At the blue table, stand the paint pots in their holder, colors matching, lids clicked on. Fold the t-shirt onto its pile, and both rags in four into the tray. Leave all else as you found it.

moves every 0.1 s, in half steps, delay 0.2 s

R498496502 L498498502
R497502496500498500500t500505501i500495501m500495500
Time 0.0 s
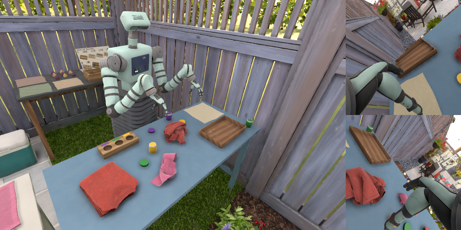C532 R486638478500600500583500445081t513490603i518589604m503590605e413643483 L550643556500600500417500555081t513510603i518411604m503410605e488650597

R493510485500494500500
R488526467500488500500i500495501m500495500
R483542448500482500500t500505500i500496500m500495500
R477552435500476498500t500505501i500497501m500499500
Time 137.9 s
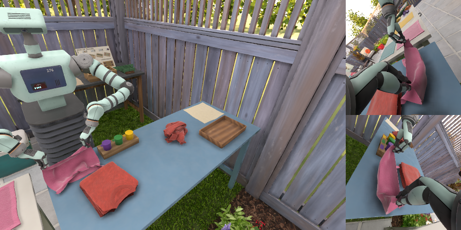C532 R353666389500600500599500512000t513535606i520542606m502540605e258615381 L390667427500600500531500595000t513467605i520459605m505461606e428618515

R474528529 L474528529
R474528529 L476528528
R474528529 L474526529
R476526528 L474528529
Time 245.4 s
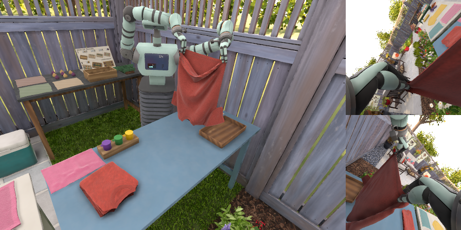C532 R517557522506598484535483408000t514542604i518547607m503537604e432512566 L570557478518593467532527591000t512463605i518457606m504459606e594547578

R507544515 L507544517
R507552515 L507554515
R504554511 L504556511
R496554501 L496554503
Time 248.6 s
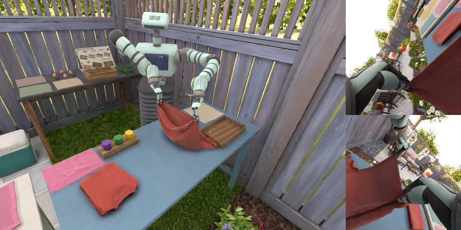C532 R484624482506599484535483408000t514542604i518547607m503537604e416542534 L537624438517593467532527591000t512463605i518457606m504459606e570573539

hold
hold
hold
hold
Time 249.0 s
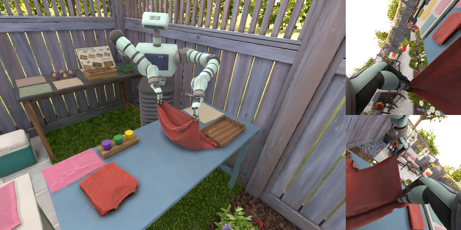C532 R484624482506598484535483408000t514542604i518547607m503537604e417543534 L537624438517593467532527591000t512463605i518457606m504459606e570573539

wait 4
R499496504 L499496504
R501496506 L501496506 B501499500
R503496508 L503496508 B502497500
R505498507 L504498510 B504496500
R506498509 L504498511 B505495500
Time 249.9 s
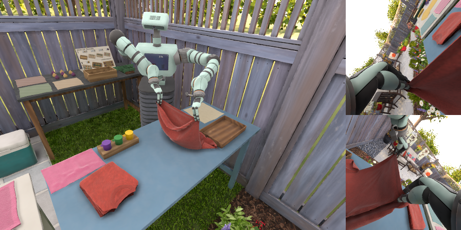C532 R485624482506598484535483408000t514542604i518547607m503537604e417542534 L538624439517593467532527591000t512463605i518457606m504459606e571573539

R508498513 L508498513 B505494500
R511498516e517496503 L513496516 B506493500
R514496520 L514494520 B507492500
R515496520 L515496520 B508491500
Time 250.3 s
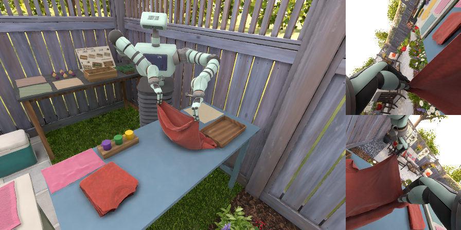C532 R485625482506599484535483408000t514542604i518547607m503537604e416542532 L537625438517593467532527591000t512463605i518457606m504459606e571573538

R517498519 L515498520 B509490500
R517498519 L518496521 B510489500
R518496521 L518496521 B510489500
R520496523 L520496523 B510489500
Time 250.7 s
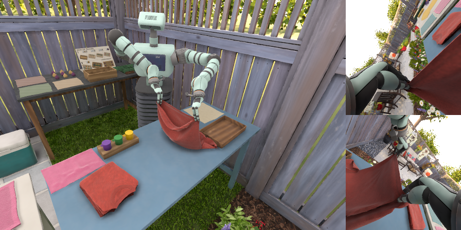C532 R485624482506598484535483408000t514542604i518547607m503537604e416541529 L538624439517593467532527591000t512463605i518457606m504459606e571572538

R523496527 L523496527 B510488500
R523496527 L523496527 B511488500
R520496525 L520496525 B511488500
R520498523 L520498523 B511488499
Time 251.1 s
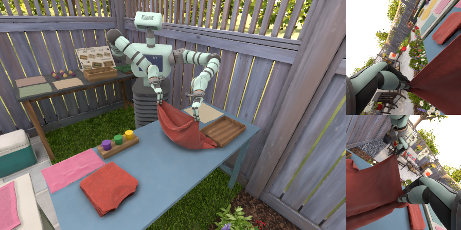C532 R485624482506598484535483408000t514542604i518547607m503537604e415541526 L538624439517593467532527591000t512463605i518457606m504459606e571571538

R520498523 L520498523 B510488499
R518496523 L518496523e513490516 B510488500
R520496525 L520496525 B510489500
R518496523e524498508 L518494523 B510489500
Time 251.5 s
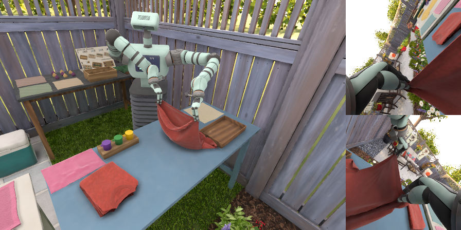C532 R484624482506598484535483408000t514542604i518547607m503537604e414540522 L537624438517593467532527591000t512463605i518457606m504459606e570570538

R517498519e521500507 L518496521 B509490500
R515498518e517500505 L515496518 B508491500
R513496518 L513498516 B507492500
R513496516 L513496516 B507492500
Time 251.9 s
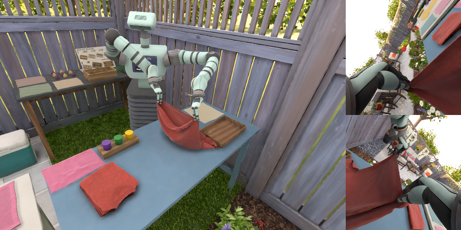C532 R484625482506598484535483408000t514542604i518547607m503537604e414540520 L537624438517593467532527591000t512463605i518457606m504459606e569568538

R511496514 L511496514 B506493500
R506496511 L508496513 B504495500
R506498509 L506498511 B503496500
R506496509 L504496510 B503497500
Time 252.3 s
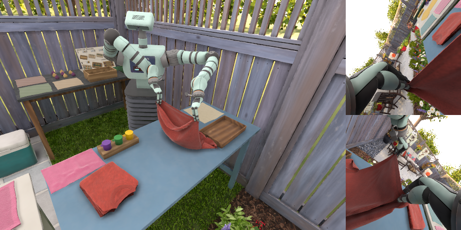C532 R484624482506598484535483408000t514542604i518547607m503537604e414540518 L537624438517593467532527591000t512463605i518457606m504459606e567568538

R501496506
hold
hold
hold
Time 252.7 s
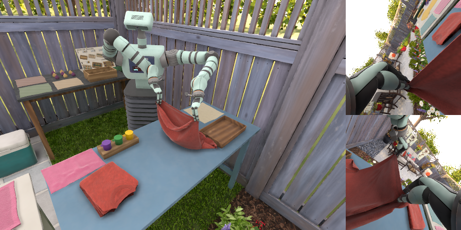C532 R484624482506598484535483408000t514542604i518547607m503537604e414540517 L537624438517593467532527591000t512463605i518457606m504459606e567568538

hold
hold
hold
hold
hold
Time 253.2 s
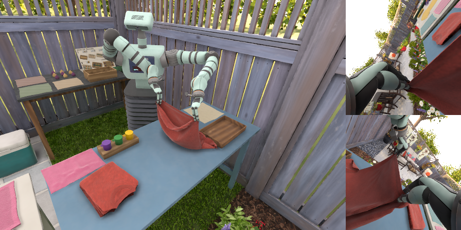C532 R484624482506598484535483408000t514542604i518547607m503537604e414540517 L537624438517593467532527591000t512463605i518457606m504459606e567568538

hold
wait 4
R493502497 L493502497
R488510492 L488508492
R481520481 L479518481
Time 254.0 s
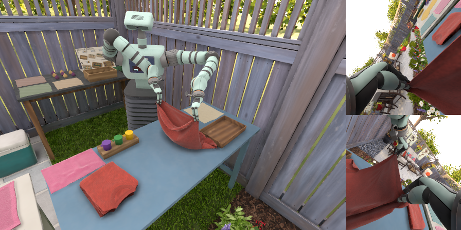C532 R484624482506598484535483408000t514542604i518547607m503537604e414540517 L537624438517593467532527591000t512463605i518457606m504459606e567568538

R473528472 L473526474
R470532468 L470532468
R468534467 L468534467
R468534467 L468534469
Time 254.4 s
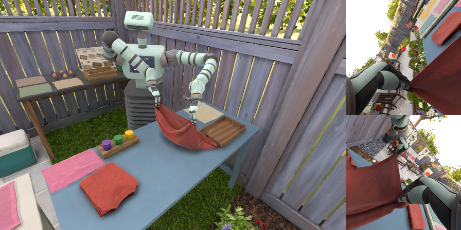C532 R481629478506599484535483408000t514542604i518547607m503537604e411543514 L533629434517593467532527591000t512463605i518457606m504459606e564571533

R468534469 L468534469
R471532470 L469532471
R473530472 L473528472
R478522479e488522490 L480520479500500498500
